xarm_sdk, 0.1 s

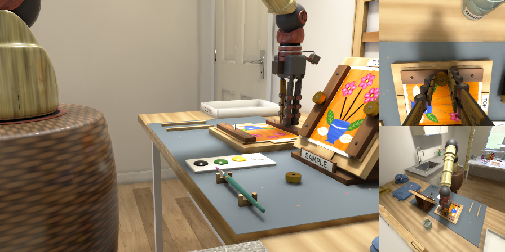R 762 44 72, 1 0 -100, -26 -97 0, 27. Base. Camera -35 -666 270, 53 82 -21, 84 -54 -1
arm.set_servo_cartesian([762.4, 44.0, 72.1, -179.9, -0.5, -14.9])
arm.set_gripper_position(172)
base.move(0.0, 0.0, 0.0)

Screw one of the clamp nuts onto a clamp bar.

arm.set_servo_cartesian([763.2, 44.3, 74.2, -179.4, 0.0, -45.9])
arm.set_gripper_position(0)
